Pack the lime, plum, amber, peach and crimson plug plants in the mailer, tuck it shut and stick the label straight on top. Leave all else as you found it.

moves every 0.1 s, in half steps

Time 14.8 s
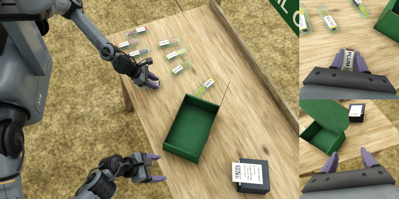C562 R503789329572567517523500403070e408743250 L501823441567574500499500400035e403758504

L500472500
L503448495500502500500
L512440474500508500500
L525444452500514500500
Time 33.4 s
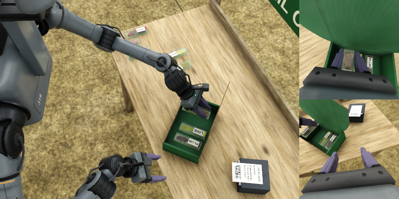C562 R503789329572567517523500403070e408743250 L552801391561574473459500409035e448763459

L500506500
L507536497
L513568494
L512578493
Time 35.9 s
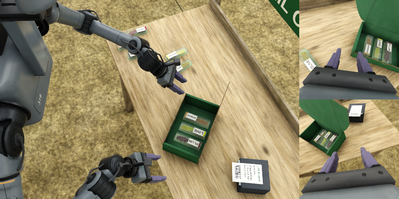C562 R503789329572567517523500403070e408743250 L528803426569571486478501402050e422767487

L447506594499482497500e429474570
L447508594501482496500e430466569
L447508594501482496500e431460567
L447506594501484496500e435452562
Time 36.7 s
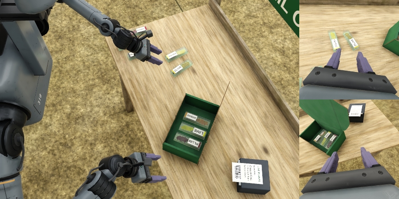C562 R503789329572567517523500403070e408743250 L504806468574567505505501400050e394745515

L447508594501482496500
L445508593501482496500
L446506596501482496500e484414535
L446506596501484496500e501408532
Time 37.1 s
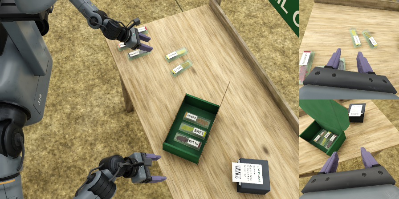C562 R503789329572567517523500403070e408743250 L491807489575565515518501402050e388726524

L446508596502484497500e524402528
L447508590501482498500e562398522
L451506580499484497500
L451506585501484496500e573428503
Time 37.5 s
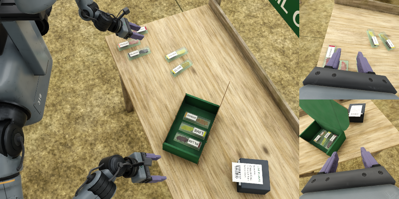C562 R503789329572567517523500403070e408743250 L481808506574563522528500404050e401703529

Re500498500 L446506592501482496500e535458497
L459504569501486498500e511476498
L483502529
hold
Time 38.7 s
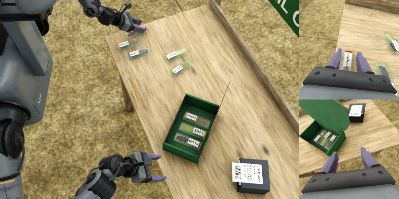C562 R503789329572567517523500403070e408743250 L484819525575561525531500405044e395710528

L516540506e459568485
L509524504500500500497e481540489
L504508501
L500500500500500500497
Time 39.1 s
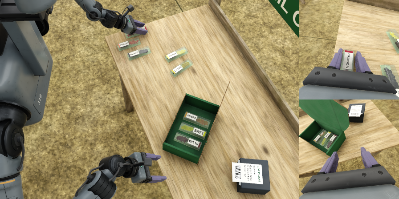C562 R503789329572567517523500403070e408743250 L485823525575561524531500405038e389720526

hold
L500500500500500500497
hold
L500500500500500500497
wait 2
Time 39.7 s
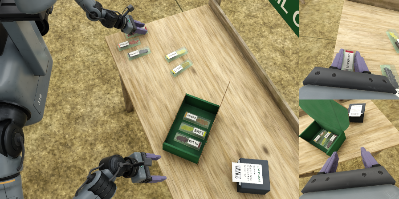C562 R503789329572567517523500403070e408743250 L485823525575561524531500405035e389720526

L499480502500500500496
L500454500500500500508
L510442478500506500500
L520446448500510500500
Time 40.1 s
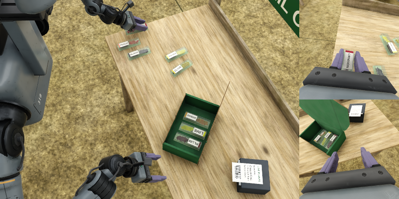C562 R504789329572567517523500403070e408743250 L487813522576561522528500404035e397708529

L526462421500514500500
L532478406500518500500
L533484400500520500500
L533482400500522500500
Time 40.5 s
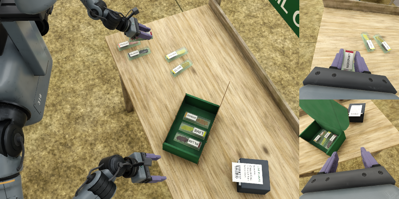C562 R503789329572567517523500403070e408743250 L493808501578562512515501401035e395711528

L535482401498522499500
L535484401498522499500
L533484400500520500500
L533484400499520502500
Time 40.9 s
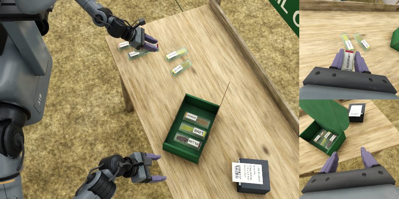C562 R503789329572567517523500403070e408743250 L501804479579561500499500400035e391725525

L533484400499522502500
L532484401500522500500
L534486402500520500500
L532486401500518500500
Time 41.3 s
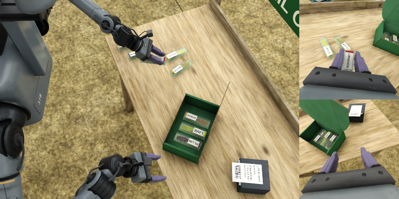C562 R503789329572567517523500403070e408743250 L508801460578562489485501401035e396740518

L532488401500516500500
L532492401497514501500
L534494402497514501500
L534496402500512500500e545560439
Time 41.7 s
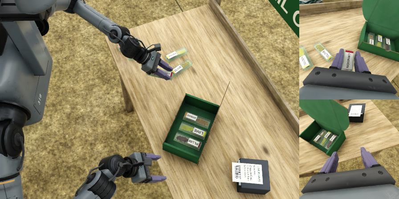C562 R503789329572567517523500403070e408743250 L516799435576561479473500404035e405754507

L534498402500508500500e545558432
L532500401500506500500e548550431
L533502404500506500500e551540431
L533502404500506500500e551534431
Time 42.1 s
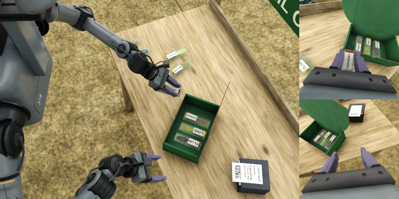C562 R503789329572567517523500403070e408743250 L523799416575562475468500405035e416765492

L533502404500506500500e551526431
L532502406500504500500e552520429
L533502404500506500500e550514428
L533502404500506500500e550508428
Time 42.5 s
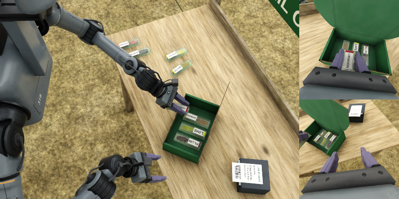C562 R503789329572567517523500403070e408743250 L530800395574562472464500407035e428770476

L533500404500506500500e550504428
L533502404500506500500e548498424
L533502404498504499500e547494423
L532502406498504499500e544488423
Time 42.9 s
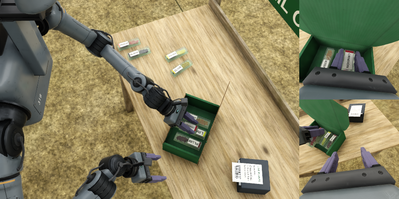C562 R503789329572567517523500403070e408743250 L539800371573561469460500408035e439770459

L522500435500504500500
L508498474
hold
hold
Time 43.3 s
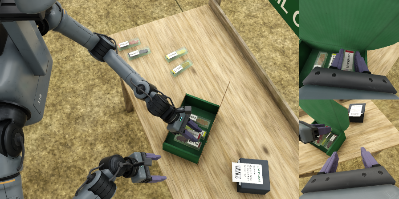C562 R503789329572567517523500403070e408743250 L541800365572561468459500409035e443768452

hold
hold
L509528497
L516556494
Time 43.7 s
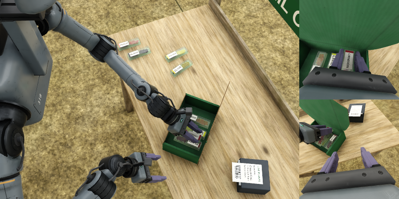C562 R503789329572567517523500403070e408743250 L541803364572562468459500409035e443768451

L513560492
L505554496
L502544501
L500530500500502500510
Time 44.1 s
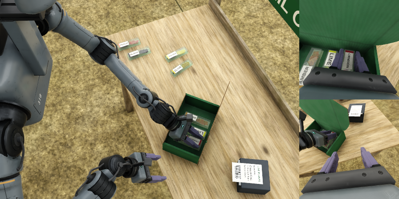C562 R503789329572567517523500403070e408743250 L543816364572561468459500409035e444768448

L500514500500500500509
hold
hold
L500500500
hold
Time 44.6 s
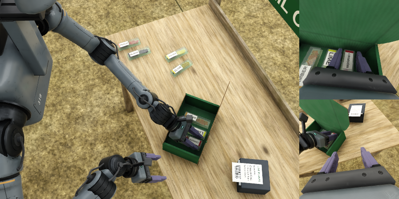C562 R503789329572567517523500403070e408743250 L543816363572561468459500409044e444768448

hold
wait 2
L492464504e492504512
L481428511500500500506e488506528
L463428531e478510550
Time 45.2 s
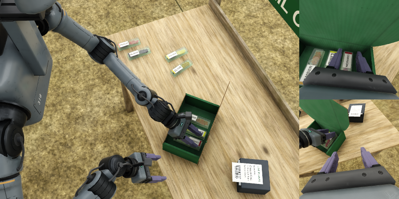C562 R503789329572567517523500403070e408743250 L541808364572561468459500409044e442769451

L447446554500496500500e466512566
L442472577500492500500e456510577
L445494590500490500500e450506582
L447504597500488500500e446502584
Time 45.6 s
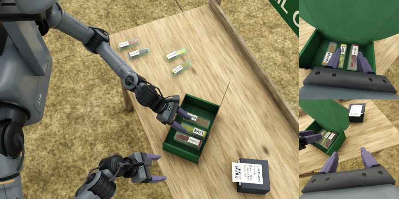C562 R503789329572567517523500403070e408743250 L529801380574561471463500407050e433771467

L449506598500488500500e445494583
L449508598500488500500e444486580
L449508598500488500500e444480580
L447508597500488500500e445474579
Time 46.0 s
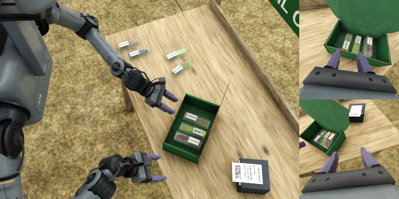C562 R503789329572567517523500403070e408743250 L518802402576561478472500404050e420768485

L448508595500488500500e446468574
L450508597500490500500e445460572
L450506597500490500500
L449506598500488500500
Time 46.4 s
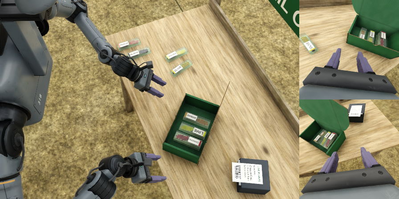C562 R503789329572567517523500403070e408743250 L506804423577561484480500402050e408759502

L450508597502488501500
L450508597500488500500
L450506597500488500500
L449506598500488500500
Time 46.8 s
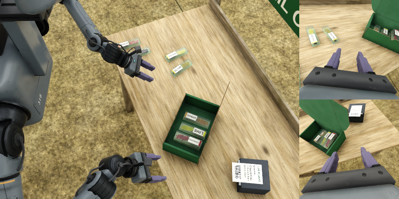C562 R504789329572567517523500403070e408743250 L496805442578562490488500401050e398744516

L449506598500486500500
L449508598502482501500
L449508598503480499500
L449506598501476498500
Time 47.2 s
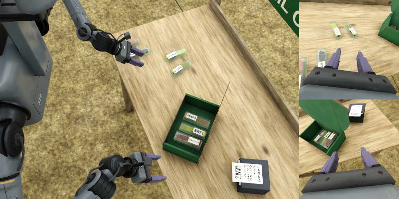C562 R503789329572567517523500403070e408743250 L483807467579562501502500400050e394726524

L448506600500472500500
L448508600500470500500
L448508600500468500500
L447508602500466500500
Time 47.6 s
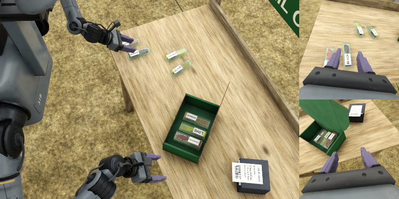C562 R503789329572567517523500403070e408743250 L471808489577562518524499403050e394714528

L450506594502466501500
L470504557502478501500
L491502518
hold
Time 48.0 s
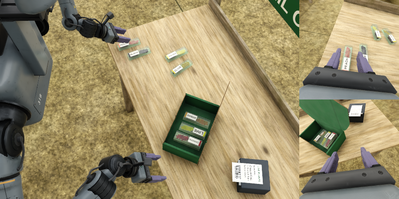C562 R503789329572567517523500403070e408743250 L464809502573562530539500408050e395710528

hold
L522520507500502500500
L541540515500502500497
L549546516500502500500
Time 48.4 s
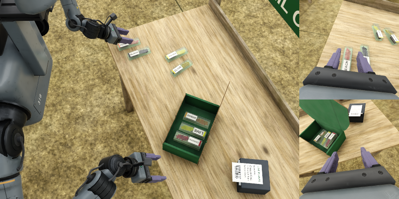C562 R503789329572567517523500403070e408743250 L469813504573562530538500408050e394713528

L543544514
L531540511500502500500
L519532508
L508518503500502500497
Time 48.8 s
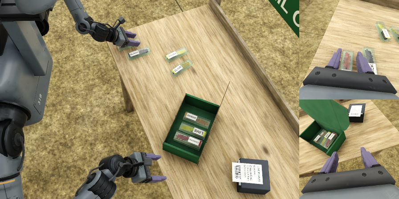C562 R503789329572567517523500403070e408743250 L476822506573561529537500407047e393722526

L502506501
L500500500500500500497
hold
L500500500500500500497
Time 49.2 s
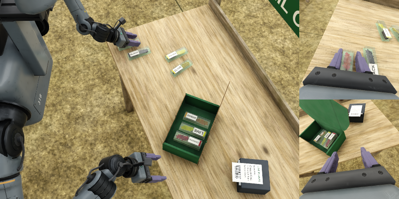C562 R503789329572567517523500403070e408743250 L476823506573561529537500407041e393723526

L500500500
L500500500500500500497
hold
L500496500500500500497
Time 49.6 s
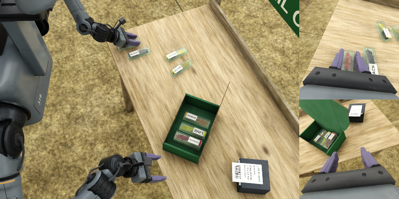C562 R503789329572567517523500403070e408743250 L476823506573561529537500407036e393723526

L501472498
L503448495
L515442474500508500500
L531450446500514500500
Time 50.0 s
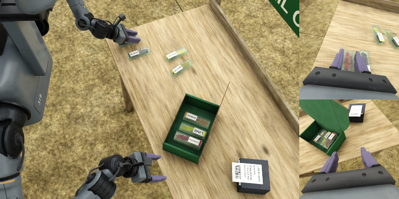C562 R503789329572567517523500403070e408743250 L477815505574561528536500407035e395715528

L542464422500520500500
L548476410500524500500
L549480408500524500500
L549480408500524500500
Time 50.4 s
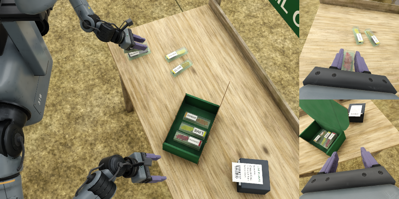C562 R503789329572567517523500403070e408743250 L488807485577561515518501402035e396720526

L550480406498526499500
L550482406497526501500
L549482408499526502500
L549480408500526500500
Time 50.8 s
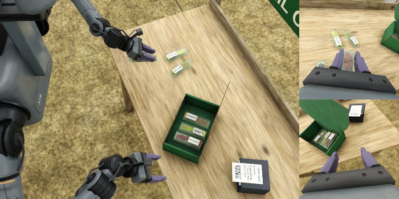C562 R503789329572567517523500403070e408743250 L499803464579562499499500400035e399731523

L549482408500524500500
L548486410500522500500
L548488410500520500500
L548490407499518502500
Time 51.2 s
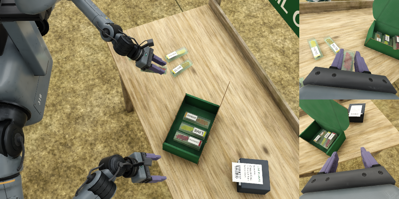C562 R503789329572567517523500403070e408743250 L509800447578562488484501401035e406744515

L549492408497516501500
L549496408498514499500
L547500411500510500500
L547500411500508500500
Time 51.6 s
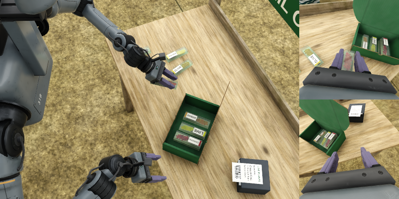C562 R503789329572567517523500403070e408743250 L521799424576562478472500404035e418756502

L548502410500508500500
L548502410500508500500
L548502410500508500500
L549502412500508500500
